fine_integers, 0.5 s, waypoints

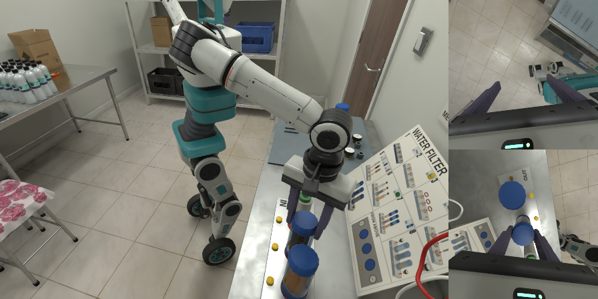R 47 -697 159, -1 0 -100, -48 88 0, 57. L 222 298 377, 0 0 -100, 0 -100 0, 128. Base. Camera -235 -951 633, 27 76 -59, 93 -36 -3
4711,-69685,15886,7766,-30302,18,5738,22236,29845,37663,31409,9,23,12800,0,0,0

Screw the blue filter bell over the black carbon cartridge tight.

5013,-69801,15886,7222,-30430,16,7135,22277,29788,37661,31412,9,11,12800,-1,1,0
